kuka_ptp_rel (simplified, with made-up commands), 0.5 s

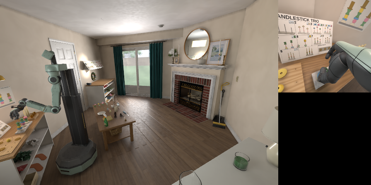R joints 60 5 121 -11 -86 43, 338 -454 188, 31 -4 -95, -16 -99 -1, 24, tips 22 27 129, 22 86 130, 8 53 89, -13 48 80. Torso joints 685. Base. Camera 1353 1292 853, -94 -16 -29, -15 99 -4

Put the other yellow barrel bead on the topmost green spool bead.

PTP_REL {A1 -13.78, A2 -0.89, A3 -7.57, A4 -6.44, A5 6.63, A6 10.26}
